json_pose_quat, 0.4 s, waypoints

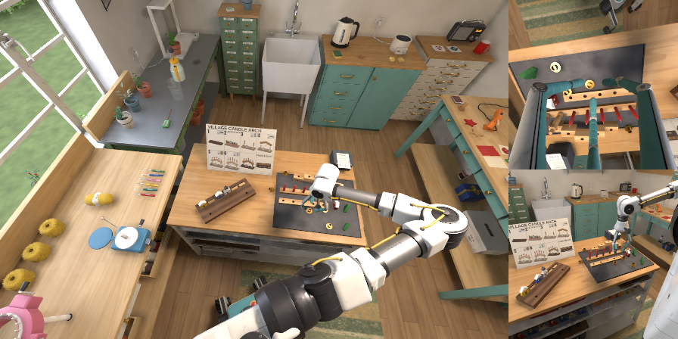R 346 -478 161, -2 0 -100, 93 37 -1, 42, tips 0 -27 200, 23 14 199, -24 14 200. Base. Camera 51 -27 1174, 51 -23 -83, -40 -91 0
{"arm": {"position": [0.346, -0.478, 0.161], "rotation": [0.008, -0.562, -0.827, 0.003], "gripper": 0.042, "thumb": [0.000, -0.027, 0.200], "index": [0.023, 0.014, 0.199], "middle": [-0.024, 0.014, 0.200]}, "base": [0.000, 0.000, 0.000]}

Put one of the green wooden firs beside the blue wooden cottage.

{"arm": {"position": [0.242, -0.610, 0.134], "rotation": [0.002, -0.533, -0.846, 0.000], "thumb": [0.000, -0.028, 0.200], "index": [0.023, 0.013, 0.199], "middle": [-0.023, 0.013, 0.200]}}
